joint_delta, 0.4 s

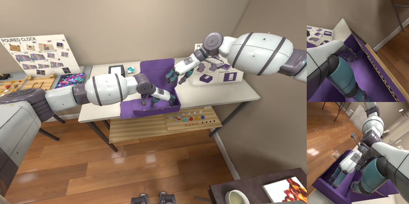R joints 91 57 -88 101 124 -59 -78, 626 -173 1044, 11 19 -98, -26 95 15, 38, tips 21 29 154, 30 87 155, 6 87 154. L joints 77 31 -89 101 69 -43 -23, 604 -97 871, 19 -2 -98, -2 100 -2, 116, tips 21 10 152, 30 -123 156, 6 -130 155. Torso joints 541. Base. Head -4 53. Camera 137 -5 1511, 60 -4 -80, -7 -100 0

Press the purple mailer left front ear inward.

R500500500499500500500501t499500500i500500500m500500500 L502585541604465466630503t501503501i501494499m500501500 B500500500
